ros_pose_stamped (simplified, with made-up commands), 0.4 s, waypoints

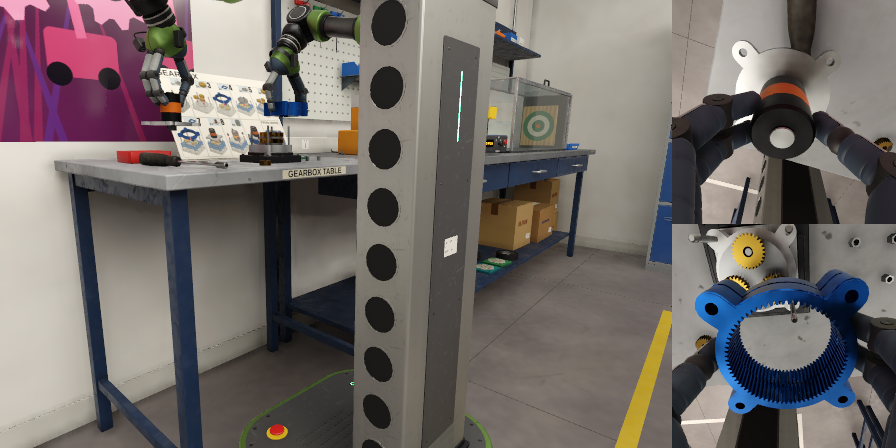R 389 -108 998, 0 -1 -100, 3 -100 1, 78, tips 0 -48 145, 12 48 147, -12 48 147. L 375 225 996, 0 0 -100, 28 -96 0, 33, tips 0 26 145, 12 -24 146, -12 -25 146. Base. Camera -521 670 918, 67 -72 -20, -73 -68 1
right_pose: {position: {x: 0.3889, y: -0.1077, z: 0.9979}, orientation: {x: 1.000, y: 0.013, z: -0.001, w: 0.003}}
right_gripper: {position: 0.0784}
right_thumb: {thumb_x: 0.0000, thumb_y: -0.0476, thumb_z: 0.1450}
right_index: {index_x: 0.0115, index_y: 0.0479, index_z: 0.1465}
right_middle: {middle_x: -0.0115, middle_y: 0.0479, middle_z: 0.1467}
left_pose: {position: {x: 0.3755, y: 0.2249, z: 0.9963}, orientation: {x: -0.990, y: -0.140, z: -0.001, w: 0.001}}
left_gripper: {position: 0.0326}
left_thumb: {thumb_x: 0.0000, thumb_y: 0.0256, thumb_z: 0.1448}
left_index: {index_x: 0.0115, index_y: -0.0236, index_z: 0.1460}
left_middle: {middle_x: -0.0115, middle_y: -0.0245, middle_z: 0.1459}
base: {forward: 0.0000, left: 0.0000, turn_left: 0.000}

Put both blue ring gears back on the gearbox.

right_pose: {position: {x: 0.4088, y: -0.0811, z: 0.9987}, orientation: {x: 1.000, y: 0.012, z: 0.001, w: -0.001}}
right_gripper: {position: 0.0636}
right_thumb: {thumb_x: 0.0000, thumb_y: -0.0243, thumb_z: 0.1423}
right_index: {index_x: 0.0115, index_y: 0.0282, index_z: 0.1446}
right_middle: {middle_x: -0.0115, middle_y: 0.0281, middle_z: 0.1448}
left_pose: {position: {x: 0.3754, y: 0.2247, z: 0.9979}, orientation: {x: -0.990, y: -0.140, z: -0.002, w: 0.001}}
left_gripper: {position: 0.0180}
left_thumb: {thumb_x: 0.0000, thumb_y: -0.0022, thumb_z: 0.1334}
left_index: {index_x: 0.0115, index_y: -0.0024, index_z: 0.1387}
left_middle: {middle_x: -0.0115, middle_y: 0.0005, middle_z: 0.1359}
base: {forward: 0.0001, left: 0.0000, turn_left: 0.000}
